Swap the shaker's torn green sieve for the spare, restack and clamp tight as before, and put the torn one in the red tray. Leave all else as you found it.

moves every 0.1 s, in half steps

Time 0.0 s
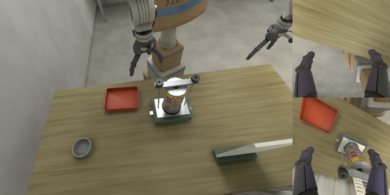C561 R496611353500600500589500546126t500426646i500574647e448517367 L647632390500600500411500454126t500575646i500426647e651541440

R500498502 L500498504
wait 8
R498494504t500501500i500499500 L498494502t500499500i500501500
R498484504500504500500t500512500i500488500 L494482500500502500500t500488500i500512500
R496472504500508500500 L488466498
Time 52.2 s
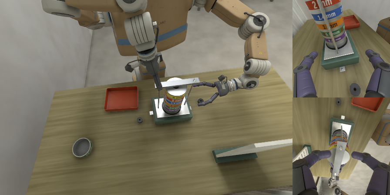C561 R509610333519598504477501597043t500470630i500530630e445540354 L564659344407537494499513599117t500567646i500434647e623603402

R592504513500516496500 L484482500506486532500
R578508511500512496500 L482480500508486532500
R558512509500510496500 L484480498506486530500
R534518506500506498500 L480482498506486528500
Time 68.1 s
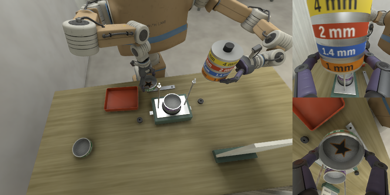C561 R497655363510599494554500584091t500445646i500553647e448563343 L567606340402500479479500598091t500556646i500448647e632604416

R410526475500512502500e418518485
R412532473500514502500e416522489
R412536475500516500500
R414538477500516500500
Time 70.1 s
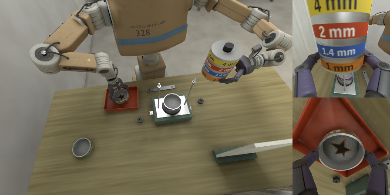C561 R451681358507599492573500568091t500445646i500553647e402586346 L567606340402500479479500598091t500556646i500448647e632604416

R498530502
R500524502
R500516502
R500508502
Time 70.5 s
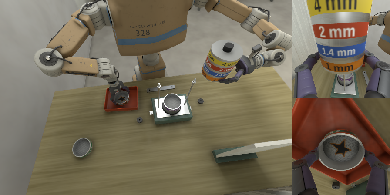C561 R451687358507599492573500568091t500445646i500553647e402591346 L567606340402500479479500598091t500556646i500448647e632604416

R498502502
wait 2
Rt500523499i500465496
R500498502t500508500i500488500
Rt500499500i500501500
Rt500497500i500503500
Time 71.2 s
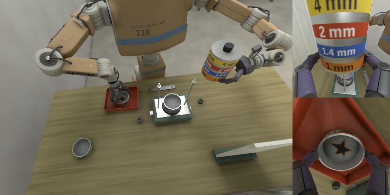C561 R451688358507599492573500568093t500444646i500554647e402592347 L567606340402500479479500598091t500556646i500448647e632604416

Rt500495500i500504500
R498494502t500489500i500513500
R498482502t500490500i500511500
R500466502t500494500i500507500
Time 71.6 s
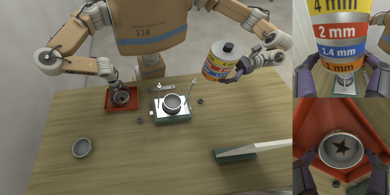C561 R451685358507599492573500568117t500433646i500566647e402590347 L567606340402500479479500598091t500556646i500448647e632604416

R500450500
R496442498
R488448486500504500500
R480460470500510500500
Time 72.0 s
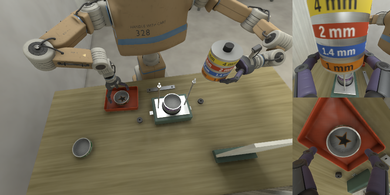C561 R449674356507599492575500566117t500433646i500566647e399582348 L567606340402500479479500598091t500556646i500448647e632604416

R463478446500516500500
R451492427500520500500
R445498417498522500500
R443498415498524500500e472494524
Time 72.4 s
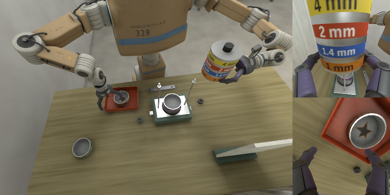C561 R439673339506599491584500554117t500433646i500566647e388581355 L567606340402500479479500598091t500556646i500448647e632604416

R445500417498524500500
R445498413496524500500
R443498415496524500500
R443498415498524500500
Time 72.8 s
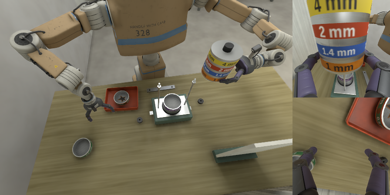C561 R427673320505599489592499538117t500433646i500566647e385580358 L567606340402500479479500598091t500556646i500448647e632604416

R443500413498524502500
R447500415496524502500
R447498417496524500500
R445498417498524500500
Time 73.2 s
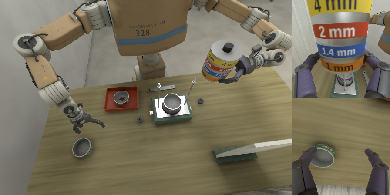C561 R414673301503599488598499521117t500433646i500566647e389581355 L567606340402500479479500598091t500556646i500448647e632604416

R445498415498524502500
R449500417496522502500
R457508430496520502500
R467518448498516502500
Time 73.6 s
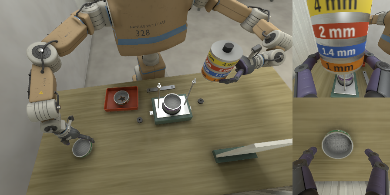C561 R404675284501599487600499505117t500433646i500566647e401584346 L567606340402500479479500598091t500556646i500448647e632604416

R482524472
R496524492
R500516502
R500504504498502500500
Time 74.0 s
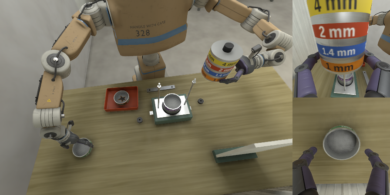C561 R402679281500599486600500503117t500433646i500566647e410591343 L567606340402500479479500598091t500556646i500448647e632604416

hold
hold
hold
hold
R502496508
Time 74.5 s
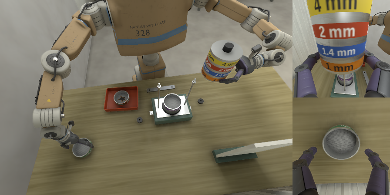C561 R402680281501599486600500503117t500433646i500566647e410591343 L567606340402500479479500598091t500556646i500448647e632604416

R504494510
R504494508
hold
hold
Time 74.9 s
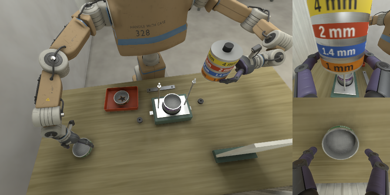C561 R403679281501599486600500502117t500433646i500566647e408590344 L567606340402500479479500598091t500556646i500448647e632604416

hold
R500508506
R502518506
R502524504
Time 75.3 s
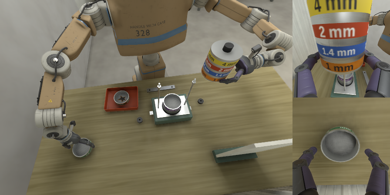C561 R403682281501599486600500502117t500433646i500566647e409592343 L567606340402500479479500598091t500556646i500448647e632604416

R500528504e520522496
R500526506e516522498
R500520506
R502510504
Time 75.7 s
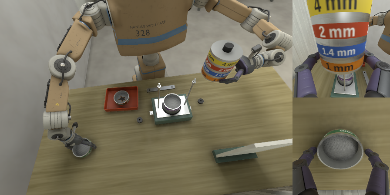C561 R403688281501599486600500503117t500433646i500566647e412596343 L567606340402500479479500598091t500556646i500448647e632604416

R502500506
R500496506
Rt500507500i500495500
Rt500513500i500489500
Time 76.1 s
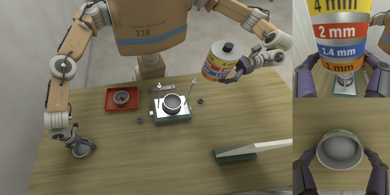C561 R403688281501599486600500503115t500434646i500565647e412597343 L567606340402500479479500598091t500556646i500448647e632604416

Rt500512500i500489500
Rt500508500i500489500
Rt500492500i500489500
Rt500503502i500486501
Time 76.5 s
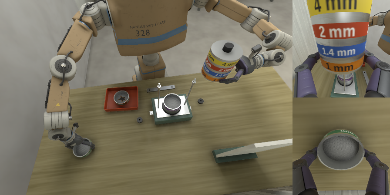C561 R403688281501599486600500503096t500442646i500555647e412597343 L567606340402500479479500598091t500556646i500448647e632604416

Rt500517502i500471499
Rt500533500i500463496
Ri500462495
Rt500534497i500457492
Rt500532497i500455492
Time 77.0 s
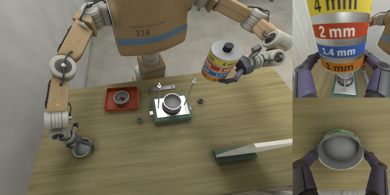C561 R403688281501599486600500503092t500444647i500553647e412596343 L567606340402500479479500598091t500556646i500448647e632604416

hold
Rt500529497i500454491
R500494506
R500482506
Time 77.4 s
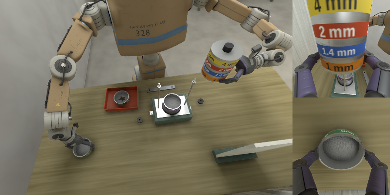C561 R403688281501599486600500503092t500445646i500553647e412596343 L567606340402500479479500598091t500556646i500448647e632604416

R500466506
R502446506
R502430506
R504426508500498500500
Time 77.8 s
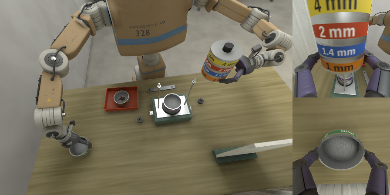C561 R403678281501599485600500503092t500445646i500553647e408589344 L567606340402500479479500598091t500556646i500448647e632604416

R508428512
R518440522500496500500
R530452532502492500500
R547464547502488500500
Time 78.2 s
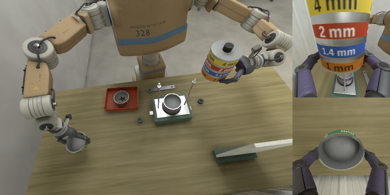C561 R407666285501599485600500506092t500445646i500553647e400579347 L567606340402500479479500598091t500556646i500448647e632604416

R563476559500486500500
R571482567500484500500e474482518
R575484569502482500500
R575486569502482500500
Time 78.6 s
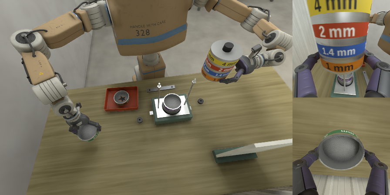C561 R421662298502599485598501518092t500445646i500553647e393575352 L567606340402500479479500598091t500556646i500448647e632603416

R577488569502482498500
R575488569504482498500
R577486571504482500500
R577486569502482500500
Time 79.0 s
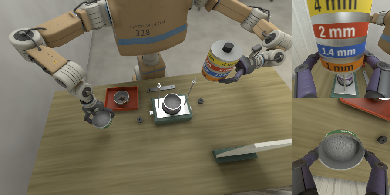C561 R436659311503599486596501529092t500445646i500553647e394574352 L567606340402500479479500598091t500556646i500448647e632604416

R577488569502482498500e538478482
R577488571502482498500e548470479
R575486569502482500500e552474477
R573486569504482500500e558482475
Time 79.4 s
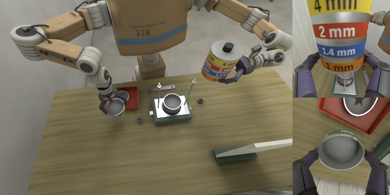C561 R454657328505599487590501544092t500445646i500553647e402569348 L567606340402500479479500598091t500556646i500448647e632604416

R575486569504482500500e566484475
R575486569502482498500e572482479
R575488569502482498500e578476483
R575486567502484500500e590466489
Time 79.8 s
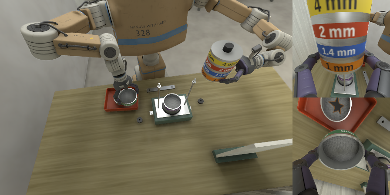C561 R471654342507599489583501555092t500445646i500553647e418564343 L567606340402500479479500598091t500556646i500448647e632604416

R573486567502484500500e594470495
R573486567502482500500e592482499
R575488563500480498500e590488503
R579490557500478498500e590492509
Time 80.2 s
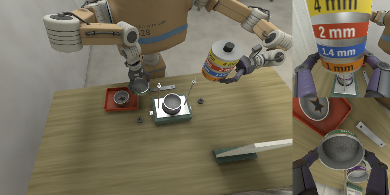C561 R485652355507599490576501564092t500445646i500553647e439558343 L567606340402500479479500598091t500556646i500448647e632604416

R583490549502478498500e586496515
R584492539502476498500
R590494531500474498500
R590496523500474496500
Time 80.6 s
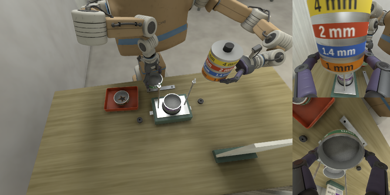C561 R507651365509599492562500579092t500445646i500553647e459558348 L567606340402500479479500598091t500556646i500448647e632604416

R586496513500476496500
R572496493498480496500
R556498469498484496500
R537498442500490498500
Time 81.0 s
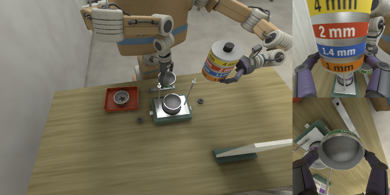C561 R524651364512599494549500587092t500445646i500553647e469560352 L567606340402500479479500598091t500556646i500448647e632604416

R523496422500494498500
R513496408
R507498408
R503500420
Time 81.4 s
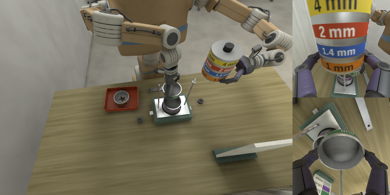C561 R528651347513599495546499589092t500445646i500553647e468562350 L567606340402500479479500598091t500556646i500448647e632604416

R503502440
R502510466
R498516488
R496512498
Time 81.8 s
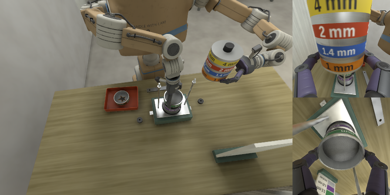C561 R529654336513599494546499589092t500445646i500553647e469565350 L567606340402500479479500598091t500556646i500448647e632604416

hold
hold
hold
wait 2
R494496500
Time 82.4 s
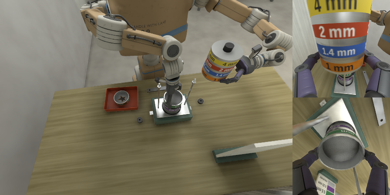C561 R529655336513599494546499589092t500445646i500553647e469565350 L567606340402500479479500598091t500556646i500448647e632604416

hold
hold
hold
R498502502t500527499i500457493
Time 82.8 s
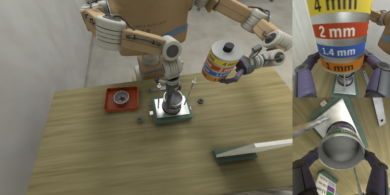C561 R529655336513599494546499589092t500445646i500553647e469565350 L567606340402500479479500598091t500556646i500448647e632604416

R498508502t500523500i500463496
R498510502t500520501i500467497
R498508502t500518501i500471498
R496508504t500516501i500473498
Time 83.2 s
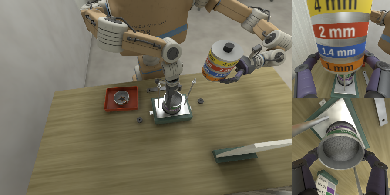C561 R529657336513599494546499589093t500444646i500553647e469567350 L567606340402500479479500598091t500556646i500448647e632604416

R496508504t500515500i500475498
R496504502i500476499
Rt500514501i500477499
Ri500478499
hold
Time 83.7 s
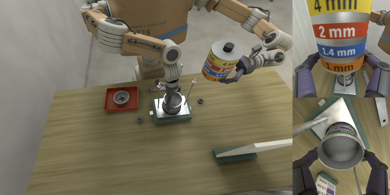C561 R529658336513599494546499589093t500444646i500553647e469568349 L567606340402500479479500598091t500556646i500448647e632604416

Rt500510501i500484500
Rt500503500i500494500
R498496502t500499500i500501500
Rt500497500i500503500
Rt500495500i500505500
R496496502t500494500i500507500
R496494502t500497500
R496482502i500503500
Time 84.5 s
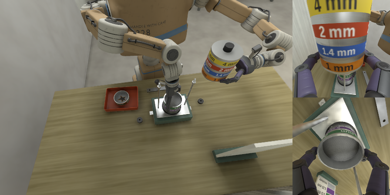C561 R529658336513599494546499589108t500437646i500561647e469568349 L567606340402500479479500598091t500556646i500448647e632604416

R496468502t500501500
R496460508
R496458516t500509500i500495500
R492470536t500513500i500489500
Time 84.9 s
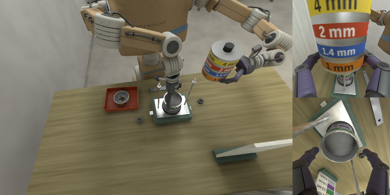C561 R529652337513599494546499589107t500438646i500561647e468563350 L567606340402500479479500598091t500556646i500448647e632604416

R491488560i500489500
R491496572t500507500i500489500 L486496502
R491498574i500488496e506492506 L472494500
R489498574t500503500i500488493 L454494499
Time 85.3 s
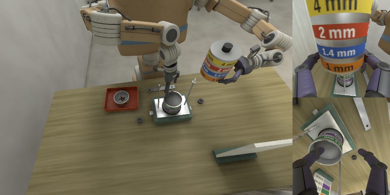C561 R527649351513599493547500589079t500451646i500547646e467561350 L565606340402500479479500598091t500556646i500448647e632605416

R489498576t500505499i500487487 L440496495
R489500570t500508495i500488487 L430496493
R489502570500498500500t500509492i500490490 L420496493
R487512558500492500500t500509490i500497496 L420496495e476518472
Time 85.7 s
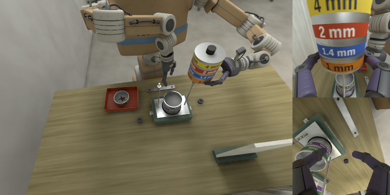C561 R525650366513599493546500589055t500459642i500530632e470560352 L550607338402500479479500598091t500556646i500448647e627610412

R485524548500484498500t500511489i500498499 L420496493e474514472
R484538534500476498500t500509492i500498500 L424502493e472516470
R482550522500470496500t500506497i500499500 L432510495e470518474
R482558514500466496500t500498505i500495498 L452528497e476520484
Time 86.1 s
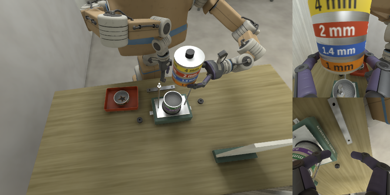C561 R522658374516599495531500595041t500470631i500528631e471565351 L535608336402500479479500598091t500556646i500448647e622613406

R482562510500464496500t500493505i500499500 L470548500e482522494
R482562510500464496500t500500497 L486564500e486524500
R482560510500464494500 L494574502e486524502
R482560508498468494500t500505495 L498576502e484522502
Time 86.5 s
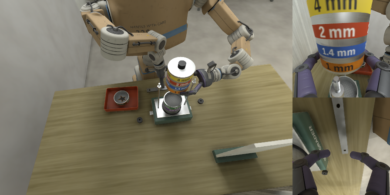C561 R519672376519598500504499600041t500469632i500527631e469575348 L531622335402500479479500598091t500556646i500448647e618619406

R484558506498474496500 L498576502e484520500
R490550504500482498500t500502500 L496570502
R492544504500490498500 L496568504
R496538502500496498500 L494560502
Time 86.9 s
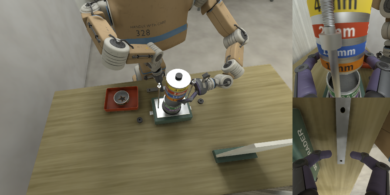C561 R517683377521598502490500599039t500471630i500527631e468585346 L531636335402500479479500598091t500556646i500448647e615623406

R496530502 L494552502
R498514502 L494538502
L496526502
L496510502
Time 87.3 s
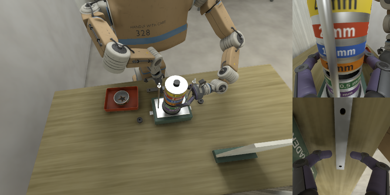C561 R517688377522598503488500599038t500472630i500527631e468588346 L530648335402500479479500598091t500556646i500448647e612626405

hold
R498498500
hold
hold
hold
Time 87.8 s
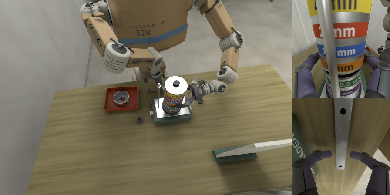C561 R517689377522598503489500599038t500472630i500527631e468588346 L530649335402500479479500598091t500556646i500448647e611626405

L500494502
hold
hold
hold
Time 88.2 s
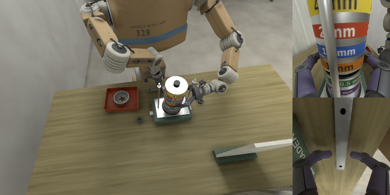C561 R517689377522598503489500599038t500472630i500527631e468588346 L530649335402500479479500598091t500556646i500448647e612626405

R500506502e504500502 L496500502
R500514500 L496504502
R500516500 L498508502
R500516502 L498508502
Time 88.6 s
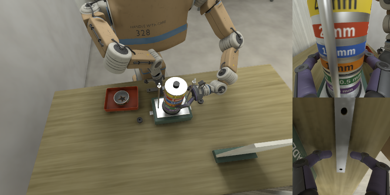C561 R517691377521598503489500599038t500472630i500527631e469590347 L530650335402500479479500598091t500556646i500448647e611626405

R500516502 L496508502
R498514502 L498506502
L498502502
hold
hold
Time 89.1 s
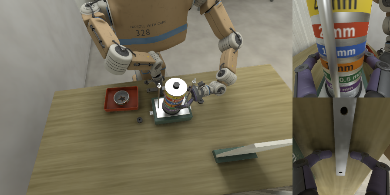C561 R517694377522598503489500599038t500472630i500527630e469592347 L530652335402500479479500598091t500556646i500448647e610626405

Rt500512500i500489500 Lt500480500i500530497
L498498502t500499500i500500501
Ri500488500 Lt500502500i500498500
Rt500495500i500499500 Lt500504500i500496500
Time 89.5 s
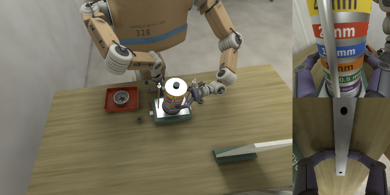C561 R517694377522598503489500599024t500480630i500521630e469592347 L530652335402500479479500598094t500557646i500446647e610626405

Rt500497499i500496498 Lt500508500i500492500
R498502500t500501497i500492496 Li500491500
Rt500505497i500491495 Lt500503500i500495500
R498498500i500492496 L498496502t500499500
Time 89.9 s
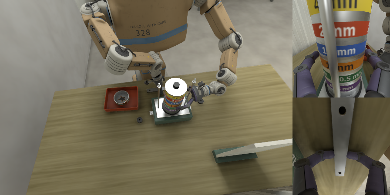C561 R518694377522598503489500599024t500478629i500519629e469592347 L530652335402500479479500598110t500565646i500438647e610626405

R498488502t500507498i500490496 L512496506t500498500
R498476502i500490497 L528496510
R498468502t500506499i500492498 L544496514t500499500
R498462502t500503500i500495499 L558498515t500494500i500505500
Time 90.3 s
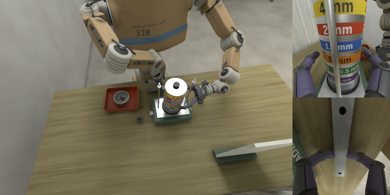C561 R517692377522598503489500599023t500479629i500518630e469590347 L535652336402500479479500598108t500563646i500438647e613625407

R498444502t500504499i500493498 L574498517t500488500i500511500
R498424502i500492496 L584498519i500511500
R498408502t500506497i500491495e492426500 L576498519498504494500t500492500i500511500
R498398500i500490495e486416502 L562500517498506488500t500495500i500511500
